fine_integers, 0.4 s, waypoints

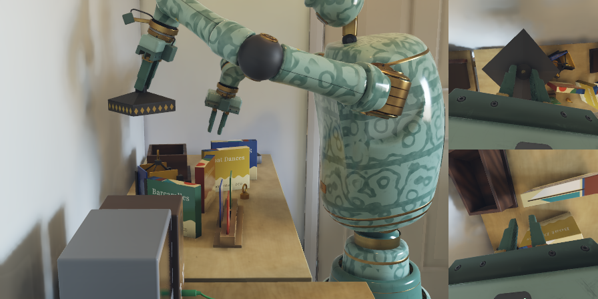R 424 -377 941, 28 -12 -95, -96 -2 -28, 22. L 627 98 1145, 37 -14 -92, -36 -93 0, 25. Base. Camera 554 1550 1310, -8 -97 -22, -100 8 0
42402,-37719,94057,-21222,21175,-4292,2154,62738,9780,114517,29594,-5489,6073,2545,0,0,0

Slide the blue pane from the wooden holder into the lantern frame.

44390,-22449,93660,-19958,21358,-2469,2154,62720,9786,114552,29583,-5488,6076,1854,-1,6,1
